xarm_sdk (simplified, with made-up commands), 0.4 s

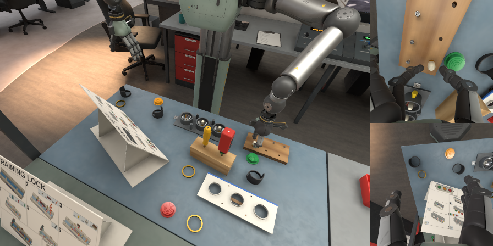R 442 -274 318, 0 0 -100, 0 100 0, 126, tips 0 -75 145, 23 74 147, 0 74 147, -23 74 147. L 460 426 57, -1 -1 -100, 97 26 -1, 32, tips 0 26 145, 23 -102 129, 0 -24 146, -23 -102 129. Base. Camera 1103 356 759, -62 -28 -73, -44 90 2
right.set_servo_cartesian([442.2, -274.3, 317.6, 179.9, 0.0, 180.0])
right.set_gripper_position(850)
right.move_thumb(0.0, -75.3, 145.1)
right.move_index(23.0, 73.7, 146.7)
right.move_middle(0.0, 73.7, 146.7)
right.move_ring(-23.0, 73.7, 146.7)
left.set_servo_cartesian([459.7, 426.3, 56.8, -179.5, 0.6, 105.0])
left.set_gripper_position(215)
left.move_thumb(0.0, 25.8, 144.8)
left.move_index(23.0, -102.1, 129.0)
left.move_middle(0.0, -23.8, 146.3)
left.move_ring(-23.0, -102.4, 129.1)
base.move(0.0, 0.0, 0.0)

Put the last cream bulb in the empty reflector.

right.set_servo_cartesian([441.9, -274.3, 317.7, 179.9, 0.0, 180.0])
right.move_index(23.0, 73.6, 146.8)
left.set_servo_cartesian([459.3, 426.1, 51.1, -179.7, 0.6, 105.0])
left.set_gripper_position(212)
left.move_thumb(0.0, 26.1, 145.3)
left.move_index(23.0, -102.2, 128.9)
left.move_middle(0.0, -23.6, 146.3)
left.move_ring(-23.0, -102.5, 129.0)
